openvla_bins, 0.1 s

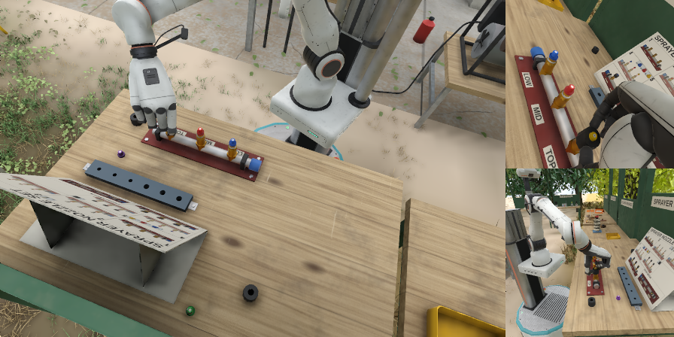R -248 -130 874, -11 55 83, 33 81 -49, 18, tips 24 38 155, 24 94 157, 9 62 105, -14 57 94, -30 56 85. Camera 767, 9 -55 -83

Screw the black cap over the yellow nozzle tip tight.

128 128 128 129 126 124 28 127 127 128 128 126 128 128 128 128 128 128 128 128 128 128
